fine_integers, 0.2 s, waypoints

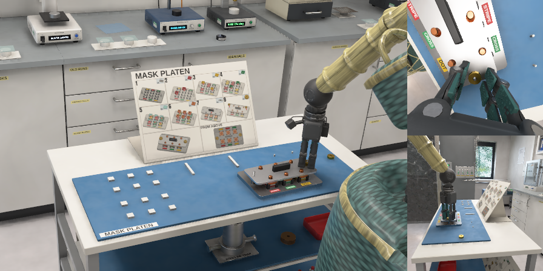R 672 -276 68, 0 0 -100, 76 -66 0, 34. Camera -551 823 963, 77 -45 -46, -48 -88 6
67205,-27566,6772,-28574,-13034,-41,3381

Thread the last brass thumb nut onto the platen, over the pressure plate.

67171,-27689,8540,-28514,-13156,-41,3383
